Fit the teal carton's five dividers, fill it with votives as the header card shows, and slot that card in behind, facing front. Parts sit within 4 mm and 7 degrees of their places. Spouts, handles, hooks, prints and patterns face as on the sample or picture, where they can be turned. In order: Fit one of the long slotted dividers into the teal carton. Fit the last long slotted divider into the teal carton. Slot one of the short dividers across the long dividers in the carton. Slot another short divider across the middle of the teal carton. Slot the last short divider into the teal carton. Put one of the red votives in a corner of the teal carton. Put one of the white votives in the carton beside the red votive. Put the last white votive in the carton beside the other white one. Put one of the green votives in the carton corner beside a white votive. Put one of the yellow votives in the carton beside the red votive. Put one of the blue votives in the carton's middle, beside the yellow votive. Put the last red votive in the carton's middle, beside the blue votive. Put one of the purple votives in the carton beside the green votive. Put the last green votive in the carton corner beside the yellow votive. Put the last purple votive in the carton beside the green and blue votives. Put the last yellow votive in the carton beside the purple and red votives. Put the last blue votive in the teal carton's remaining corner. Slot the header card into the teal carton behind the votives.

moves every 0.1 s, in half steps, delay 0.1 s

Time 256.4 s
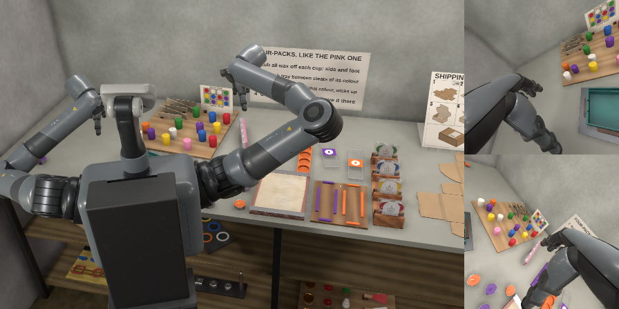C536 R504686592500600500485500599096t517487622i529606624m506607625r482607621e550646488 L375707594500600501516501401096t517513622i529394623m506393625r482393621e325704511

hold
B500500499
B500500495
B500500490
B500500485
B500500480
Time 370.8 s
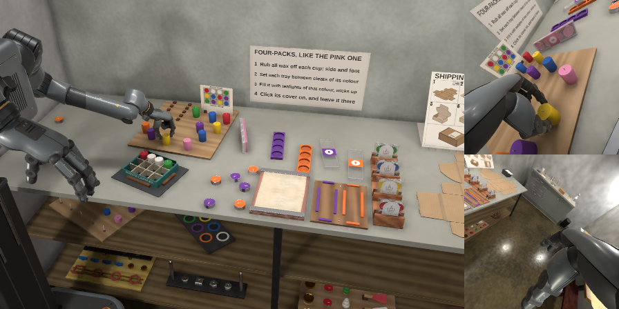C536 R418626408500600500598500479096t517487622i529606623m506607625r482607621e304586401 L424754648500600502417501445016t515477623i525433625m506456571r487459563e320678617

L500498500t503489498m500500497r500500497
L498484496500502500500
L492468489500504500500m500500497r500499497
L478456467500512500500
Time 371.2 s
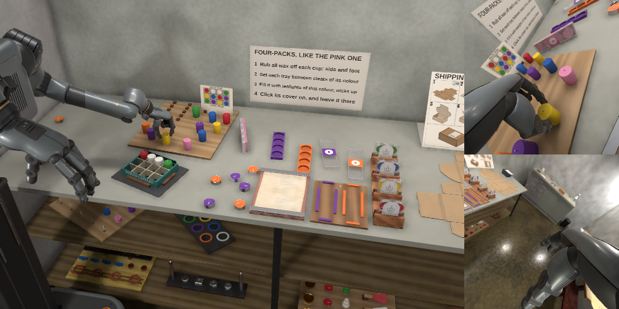C536 R418626408500600500598500479096t517487622i529606623m506607625r482607621e304586401 L424752647501600502416501446016t516477624i525433625m506456568r487459560e319677617

L466450444498518501500
L457448428498524501500m500500497r500499498e443452512
L453452419498526501500e444448509
L451460415498528501500e446450504
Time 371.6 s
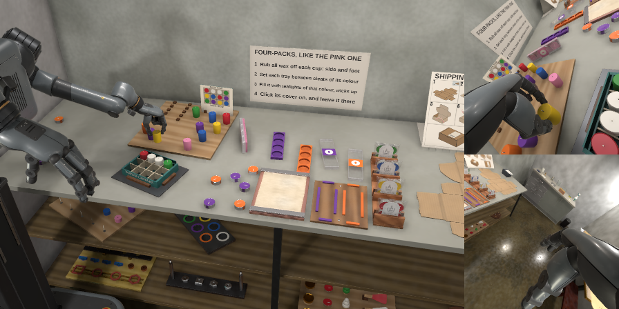C536 R418626408500600500598500479096t517487622i529606623m506607625r482607621e304586401 L415740632500600501408501461016t516477624i525433625m506456564r486458557e306667619

L450464413498528501500e450452499
L450476413498528501500e455458497
L453490419498526501500
L462512436498520501500
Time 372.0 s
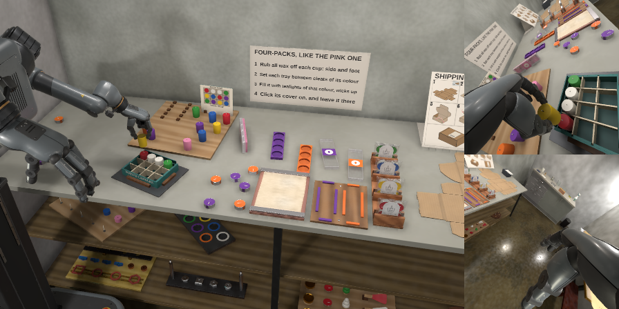C536 R418626408500600500598500479096t517487622i529606623m506607625r482607621e304586401 L405735616500600501402500478016t516477624i525433625m506456564r486457556e298660619

L476530458498514501500
L489534479498508501500
L496526493500504500500
L499514498
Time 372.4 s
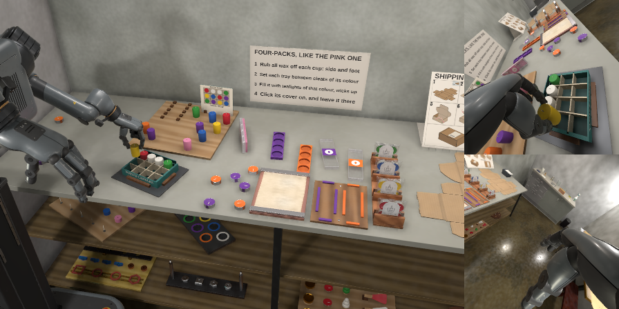C536 R418626408500600500598500479096t517487622i529606623m506607625r482607621e304586401 L401741608500600501401500487016t516477624i525433625m506456563r486457556e294659616

hold
L500500500
hold
L500502500
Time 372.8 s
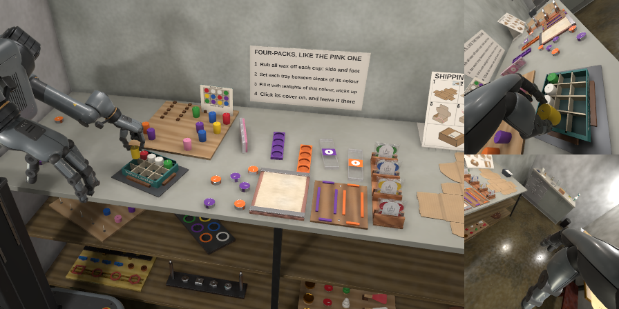C536 R418626408500600500598500479096t517487622i529606623m506607625r482607621e304586401 L401742608500600501401500487016t516477624i525433625m506456563r486457556e294661615

L501512502
L501526502
L500534500
L499534498
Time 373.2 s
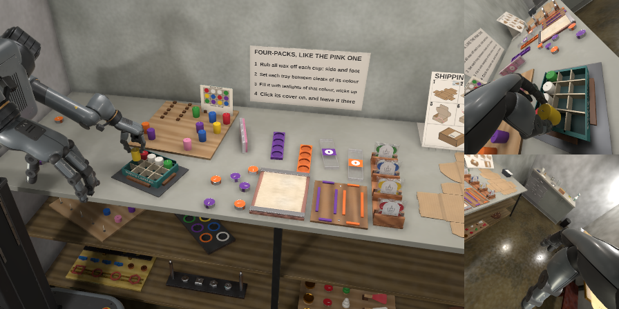C536 R418626408500600500598500479096t517487622i529606623m506607625r482607621e304586401 L401747608500600501401500487016t516477624i525433625m506456563r486457556e295663614

L500532500
L500530500
L500526500
L500520500
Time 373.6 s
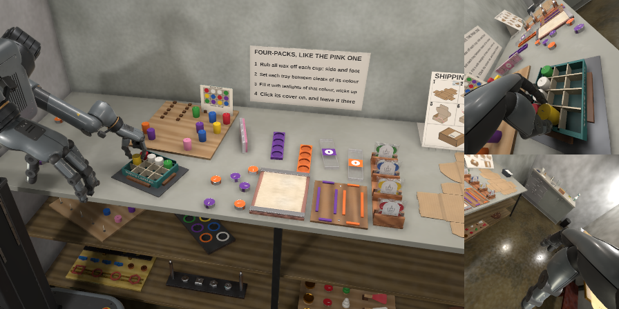C536 R418626408500600500598500479096t517487622i529606623m506607625r482607621e304586401 L401753608500600501401500487016t516477624i525433625m506456563r486457556e296667611

L500510500
hold
hold
L500500500t502491499i499509498m500499500
L500502500t501497499i500503499
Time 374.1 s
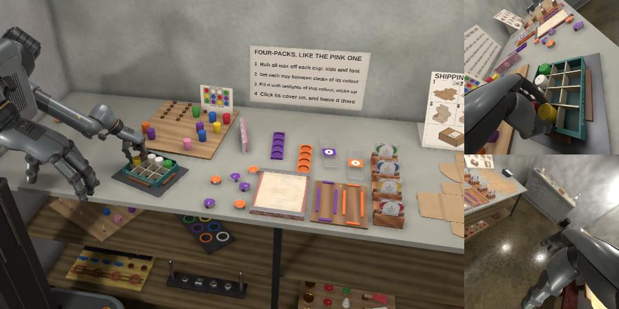C536 R418626408500600500598500479096t517487622i529606623m506607625r482607621e304586401 L401755608500600501401500487016t516477624i525433625m506456563r486457556e297668611

Lt500501500i500499500m500501500
Lt500501500i500499500m500501500
Lt500502500i500498500
L500498500t500502500i500498500
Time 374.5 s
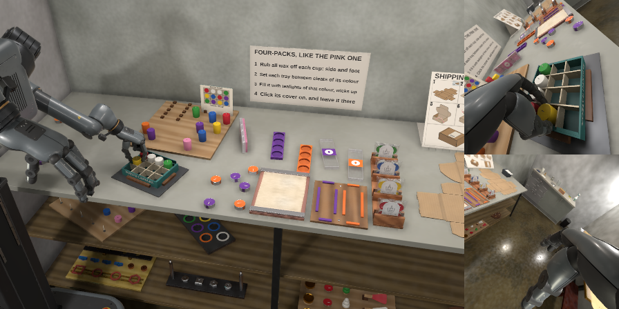C536 R418626408500600500598500479096t517487622i529606623m506607625r482607621e304586401 L401755608500600501401500487019t515479624i525431625m506456563r486457556e297668611

L500482500t501505500i501494500m500500502r500501502
L504464503t501503500m500500506r500501505
L520456517500496500500t501500500i500497500r500501505
L542460532500494500500t500499500i500499500m500500506r500501505
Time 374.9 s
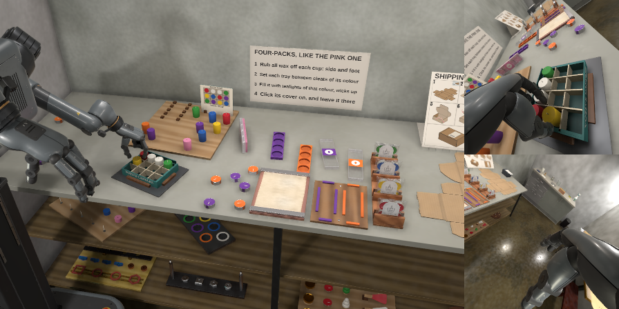C536 R418626408500600500598500479096t517487622i529606623m506607625r482607621e304586401 L402750608500600501401500487025t516483624i526426625m506457567r487459559e296666612

L567472550500490500500t501500500i500499500m500500506r500501505e555498544
L585484562500488500500t500501500r500501505e573510543
L592492567500488500500
L592496567500486500500
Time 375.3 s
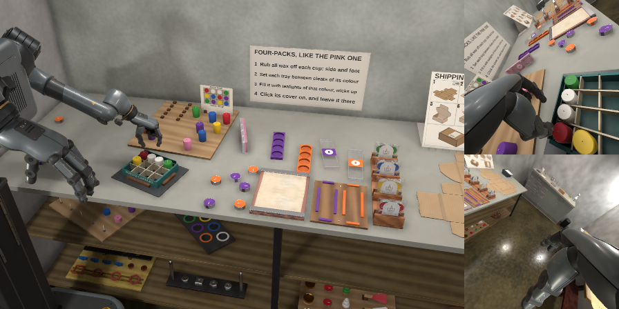C536 R418626408500600500598500479096t517487622i529606623m506607625r482607621e304586401 L419745621500600501402500478025t517483624i526425625m506457574r487460566e311667622

L589496566502486499500m500500501
L589496566502486499500
L589496566502486499500
L591498565502488499500
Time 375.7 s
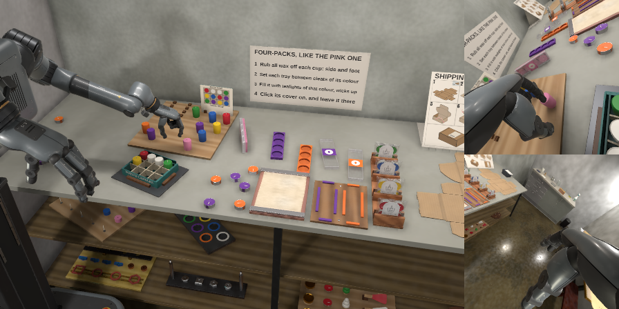C536 R418626408500600500598500479096t517487622i529606623m506607625r482607621e304586401 L436744634500600501405500469025t517483624i526425625m506457575r487460567e324670625

L588500564502488499500
L586500563502488499500
L573506552502488499500
L558508542502490499500
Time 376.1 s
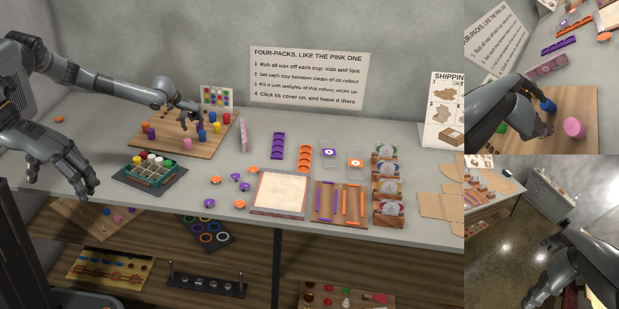C536 R418626408500600500598500479096t517487622i529606623m506607625r482607621e304586401 L455744648500600501408500460026t517483624i526425625m506457575r487460567e344672626

L536514526
L518514513502498499500
L505510504
L501502502
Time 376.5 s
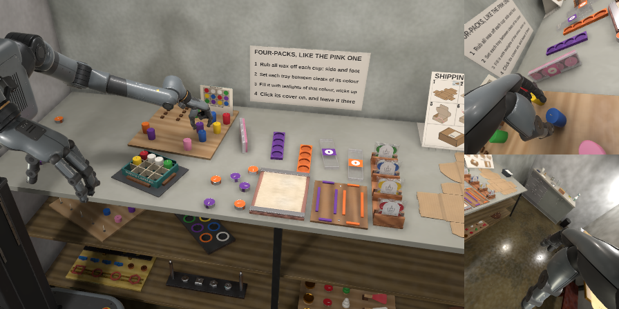C536 R418626408500600500598500479096t517487622i529606623m506607625r482607621e304586401 L462747653500600501410500457026t517483624i526425625m506457575r487460567e356674623

hold
hold
L499512498
L499524498
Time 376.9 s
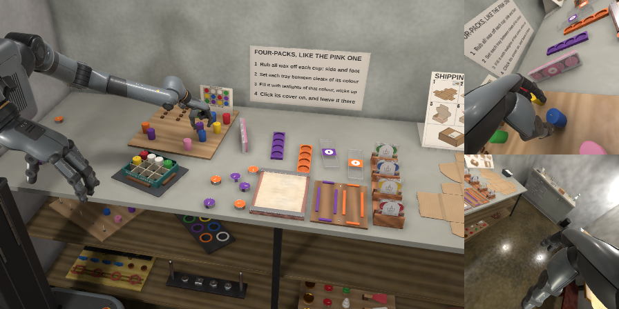C536 R418626408500600500598500479096t517487622i529606623m506607625r482607621e304586401 L462747653500600501410501457026t517483624i526425625m506457575r487460567e356674623

L499528498
L500528500t500497500i499505500
L500524500t500495500i499507500
L500516500t500495500i499507500
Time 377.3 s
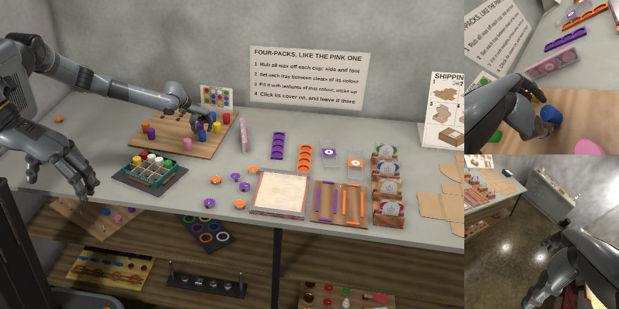C536 R418626408500600500598500479096t517487622i529606623m506607625r482607621e304586401 L462753653500600501410500457023t517482624i526427625m506457575r487460567e358676620

L500508500t500495500i499507500
Lt500501500
Lt501497499i500506498m500500499
Lt501492498i499509497m500500497r500500498
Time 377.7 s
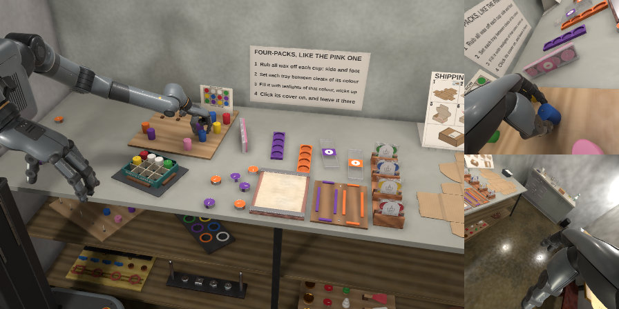C536 R418626408500600500598500479096t517487622i529606623m506607625r482607621e304586401 L462754653500600501410501457018t516480624i525433626m506457575r487460567e359677619

Lt501487498i499510497r500500497
Lm500500497
Li499510497m500500497r500500497
Lt502489498m500500497r500500497
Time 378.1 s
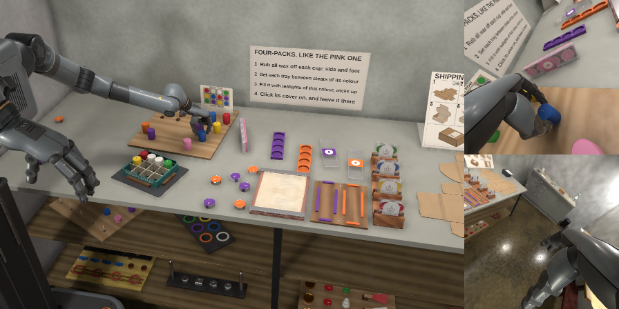C536 R418626408500600500598500479096t517487622i529606623m506607625r482607621e304586401 L462755653500600501410501457016t516478623i525434625m506457571r487460564e359677619

L498498501i499511497m500500497
L498484501m500500497r500500497
L496464497
L489440488m500500497r500499497e466476529
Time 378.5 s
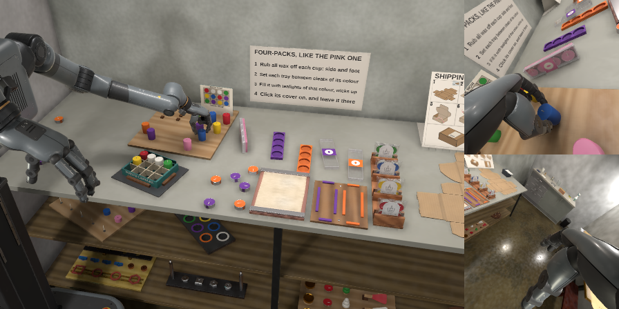C536 R418626408500600500598500479096t517487622i529606623m506607625r482607621e304586401 L462752653500600501410501457016t516478623i525434625m506456568r487460560e358676620

L476426476
L457428462
L442442445498502501500t503489498m500499498r500499499
L431462434
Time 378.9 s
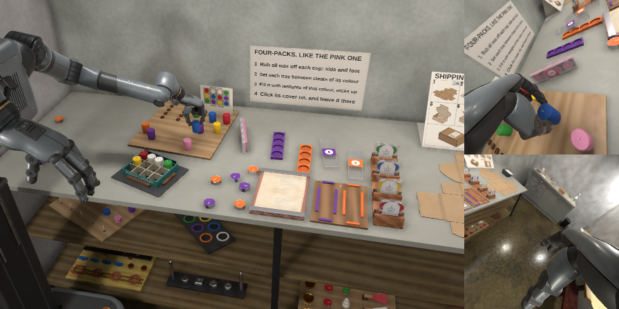C536 R418626408500600500598500479096t517487622i529606623m506607625r482607621e304586401 L455738646500600502410501457016t516478623i525434625m506456565r487459558e347671626

L426476428498502501500
L423488427498502501500
L423490427498504501500
L422492426
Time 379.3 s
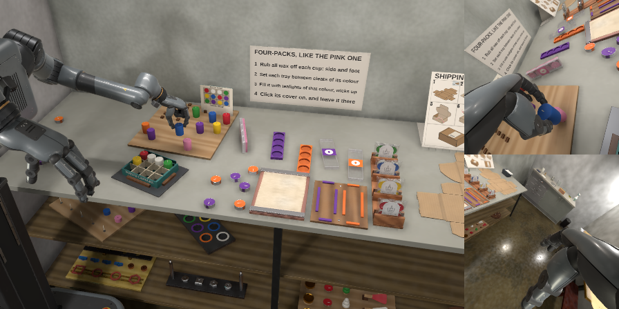C536 R418626408500600500598500479096t517487622i529606623m506607625r482607621e304586401 L437733629500600501409501459017t516478624i525433625m506455564r487458557e326670625

L422492426500502500500
L423494427500504500500
L425498427e436490477
L429510429499502503500
